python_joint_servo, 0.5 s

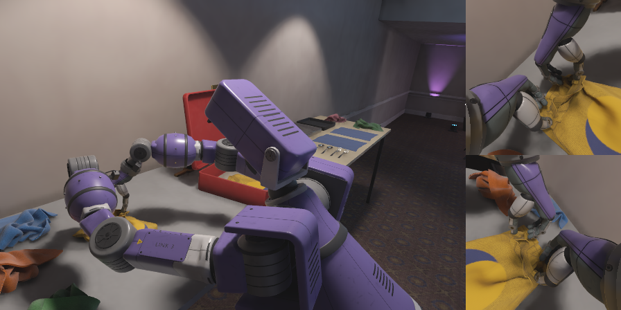R joints 131 18 -96 55 97 -60 8, 698 -43 52, -17 0 -99, 85 51 -15, 27, tips 15 25 124, 21 68 125, 4 68 125, -12 67 122. L joints 114 13 -53 54 61 -79 4, 702 51 52, -17 0 -99, -86 49 15, 27, tips 15 -26 125, 21 -67 125, 4 -68 125, -12 -67 122. Torso joints 251. Base. Camera -53 686 604, 40 -86 -31, -89 -45 9
right.servo_j([2.295, 0.306, -1.667, 0.957, 1.693, -1.051, 0.136])
right.gripper.move(0.027)
right.move_thumb(0.015, 0.025, 0.124)
right.move_index(0.021, 0.068, 0.125)
right.move_middle(0.004, 0.068, 0.125)
right.move_ring(-0.012, 0.067, 0.122)
left.servo_j([1.984, 0.224, -0.923, 0.939, 1.066, -1.384, 0.063])
left.gripper.move(0.027)
left.move_thumb(0.015, -0.026, 0.125)
left.move_index(0.021, -0.067, 0.125)
left.move_middle(0.004, -0.068, 0.125)
left.move_ring(-0.012, -0.067, 0.122)
torso.move(0.251)
base.move(0.000, 0.000, 0.000)

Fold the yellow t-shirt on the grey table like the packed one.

right.servo_j([2.297, 0.329, -1.676, 1.007, 1.657, -1.011, 0.169])
right.gripper.move(0.014)
right.move_thumb(0.016, 0.035, 0.122)
right.move_index(0.021, 0.062, 0.124)
right.move_middle(0.004, 0.064, 0.124)
right.move_ring(-0.012, 0.062, 0.122)
left.servo_j([1.970, 0.240, -0.925, 0.980, 1.047, -1.361, 0.076])
left.move_thumb(0.015, -0.026, 0.124)
left.move_middle(0.004, -0.067, 0.126)
